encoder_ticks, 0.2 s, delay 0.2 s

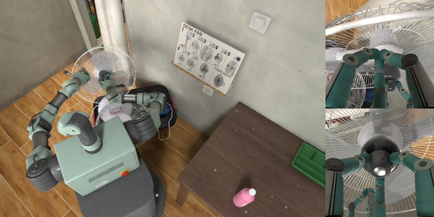R joints 44 36 -66 101 5 -77 -34, 665 -212 780, 95 -11 -30, -14 71 -69, 37, tips 0 -26 146, 23 14 146, -23 14 146. L joints 65 6 -70 69 40 -48 -130, 728 -101 829, 74 -47 -48, 41 -26 88, 0, tips 0 7 146, 7 -4 146, -6 -4 147. Torso joints 257. Base. Camera -398 -68 1949, 47 -26 -84, -48 -88 0
2552,2452,1293,3198,2101,1169,1666,37,0,-26,146,23,14,146,-23,14,146,2783,2122,1252,2835,2505,1502,573,0,0,7,146,7,-4,146,-6,-4,147,257,0,0,2048

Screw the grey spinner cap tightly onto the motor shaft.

2405,2363,1546,3199,2068,1238,2075,22,0,8,126,-15,-8,116,15,-10,116,2783,2122,1252,2834,2504,1502,573,0,0,3,145,3,-2,144,0,-2,145,257,0,0,2048
